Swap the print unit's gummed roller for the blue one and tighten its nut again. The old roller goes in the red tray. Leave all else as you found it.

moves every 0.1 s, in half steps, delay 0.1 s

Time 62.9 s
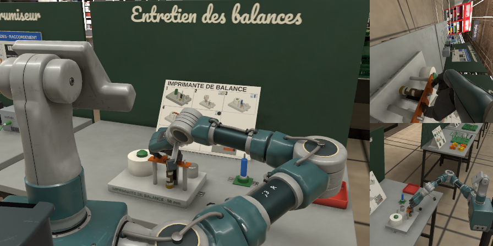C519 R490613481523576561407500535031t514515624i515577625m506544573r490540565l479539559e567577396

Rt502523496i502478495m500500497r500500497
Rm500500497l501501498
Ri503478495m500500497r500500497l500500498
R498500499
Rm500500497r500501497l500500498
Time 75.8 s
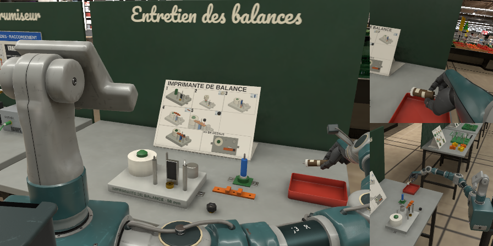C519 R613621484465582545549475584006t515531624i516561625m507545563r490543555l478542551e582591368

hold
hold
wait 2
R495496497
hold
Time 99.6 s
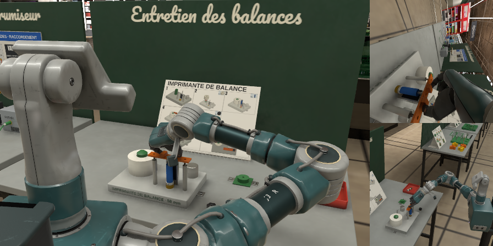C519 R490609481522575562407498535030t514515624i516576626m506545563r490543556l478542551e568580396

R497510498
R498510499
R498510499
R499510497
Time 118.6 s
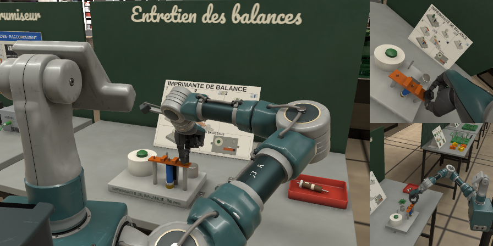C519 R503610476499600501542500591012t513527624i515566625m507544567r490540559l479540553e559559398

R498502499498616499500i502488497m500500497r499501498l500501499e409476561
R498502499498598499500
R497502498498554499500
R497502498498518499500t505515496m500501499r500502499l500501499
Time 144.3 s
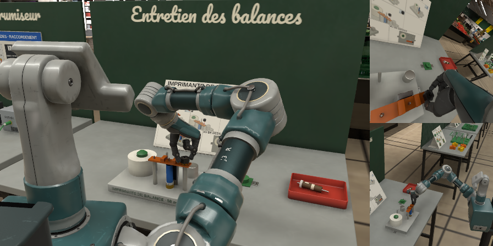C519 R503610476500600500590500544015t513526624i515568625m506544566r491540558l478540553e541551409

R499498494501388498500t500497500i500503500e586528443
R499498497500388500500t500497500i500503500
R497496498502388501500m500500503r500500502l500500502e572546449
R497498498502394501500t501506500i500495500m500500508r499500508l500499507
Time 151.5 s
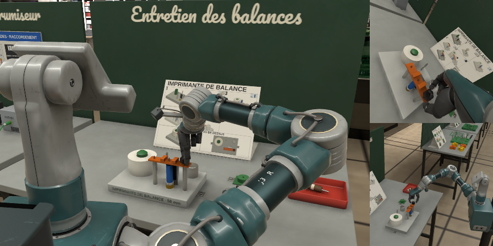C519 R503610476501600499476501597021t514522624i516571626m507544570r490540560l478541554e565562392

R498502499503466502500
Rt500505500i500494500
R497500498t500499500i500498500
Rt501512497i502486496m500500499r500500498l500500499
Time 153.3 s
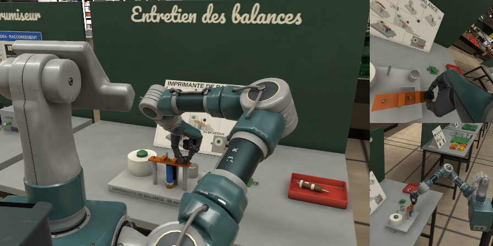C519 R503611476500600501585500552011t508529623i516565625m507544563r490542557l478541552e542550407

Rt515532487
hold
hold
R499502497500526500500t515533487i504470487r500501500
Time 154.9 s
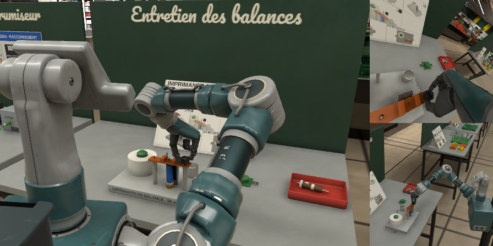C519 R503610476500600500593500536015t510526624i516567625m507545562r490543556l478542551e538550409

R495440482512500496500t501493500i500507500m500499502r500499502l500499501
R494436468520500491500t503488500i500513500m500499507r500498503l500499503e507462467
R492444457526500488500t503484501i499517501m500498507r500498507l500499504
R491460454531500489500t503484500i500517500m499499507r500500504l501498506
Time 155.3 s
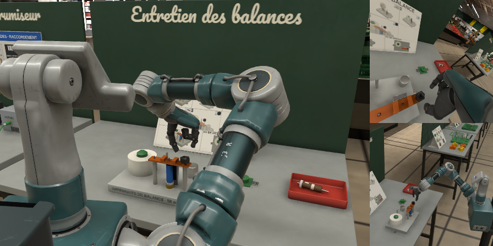C519 R503598472504599511593492536028t512517624i516577625m507544567r490542558l478541553e539545405

R489470453531500489500i500510500m499500505r500500503
R489472453531500489500t501495500i500504500r500500502l500500502e501464465
R490474456529500488500r500500502l500500502e488454462
R492476457529500488500m500500501r500500502e488462466
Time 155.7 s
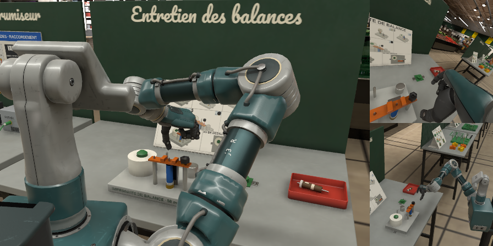C519 R501591464512593533592477532047t515504624i515590626m506543573r490541563l478540558e541538397

R492482467523500491500
R494488475513500494500r500499501
R496494488507500497500r500499501
hold
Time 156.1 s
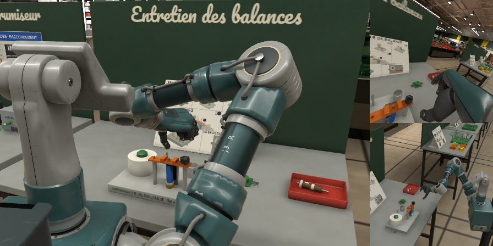C519 R501587458517587547590467528047t515504624i515589626m506543574r490541565l478539559e539532392

Rr500500501
hold
hold
hold
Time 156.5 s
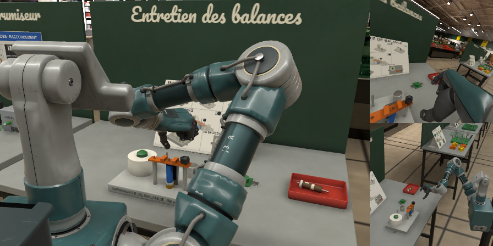C519 R501587458518587547590467528047t515504624i515589626m506543574r490540566l478539559e539532392

hold
hold
hold
hold
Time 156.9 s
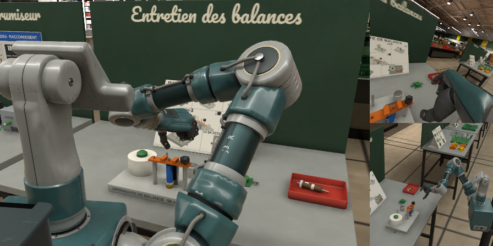C519 R501587458518587547590467528047t515504624i515589626m506543574r490540566l478539559e539532392

done
